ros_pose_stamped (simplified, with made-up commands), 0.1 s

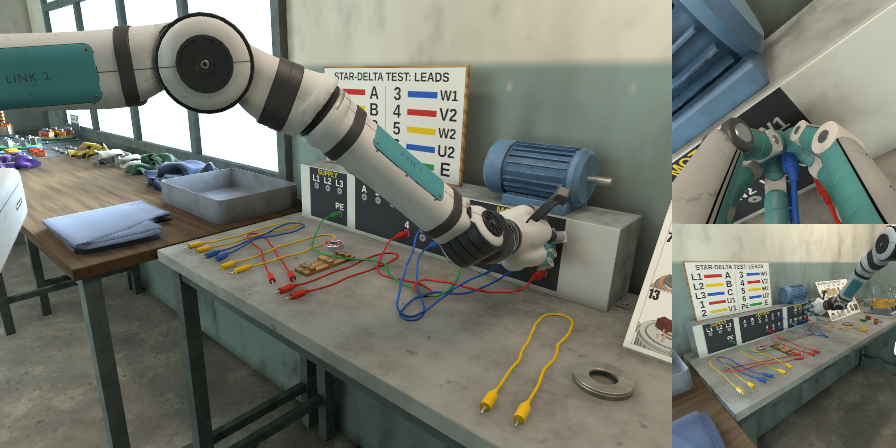R 960 -84 109, 92 30 -26, -25 -8 -97, 6, tips 0 -6 142, 7 -1 144, 10 8 146, -13 4 145, -8 -5 145. Camera 290 -667 403, 40 86 -31, 91 -42 -1
pose: {position: {x: 0.9603, y: -0.0845, z: 0.1086}, orientation: {x: -0.642, y: 0.467, z: -0.356, w: 0.492}}
gripper: {position: 0.0056}
thumb: {thumb_x: 0.0000, thumb_y: -0.0063, thumb_z: 0.1423}
index: {index_x: 0.0074, index_y: -0.0014, index_z: 0.1439}
middle: {middle_x: 0.0101, middle_y: 0.0076, middle_z: 0.1461}
ring: {ring_x: -0.0129, ring_y: 0.0041, ring_z: 0.1454}
little: {little_x: -0.0085, little_y: -0.0045, little_z: 0.1455}

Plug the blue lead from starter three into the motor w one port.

pose: {position: {x: 0.9560, y: -0.0843, z: 0.1038}, orientation: {x: -0.644, y: 0.468, z: -0.354, w: 0.490}}
gripper: {position: 0.0272}
thumb: {thumb_x: 0.0000, thumb_y: -0.0222, thumb_z: 0.1463}
index: {index_x: 0.0210, index_y: -0.0071, index_z: 0.1464}
middle: {middle_x: 0.0137, middle_y: 0.0182, middle_z: 0.1466}
ring: {ring_x: -0.0167, ring_y: 0.0158, ring_z: 0.1465}
little: {little_x: -0.0212, little_y: -0.0072, little_z: 0.1465}
